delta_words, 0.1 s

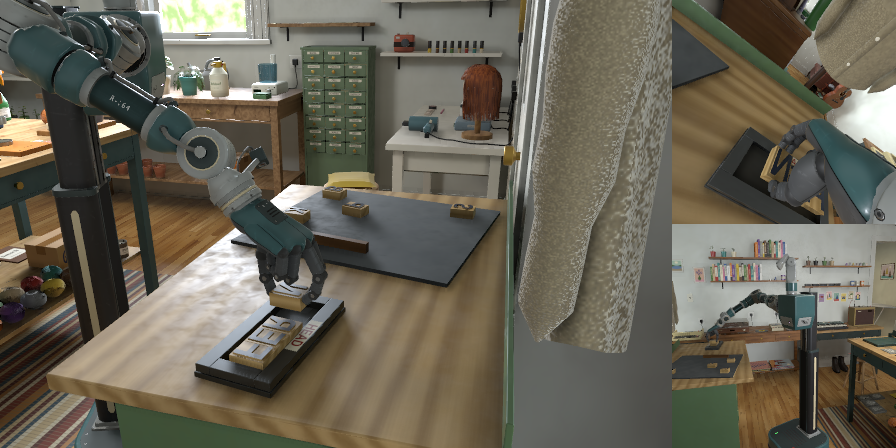R -69 366 716, 4 100 -1, 92 -4 -40, 45, tips 14 15 124, 23 75 125, 6 75 125, -11 43 56, -22 42 51. Base. Camera 429, 0 35 94, 100 1 0

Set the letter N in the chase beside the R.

R right 1 down 9 tipaway 0 close 15t501518497i499491498m500491498r500500500l500500500
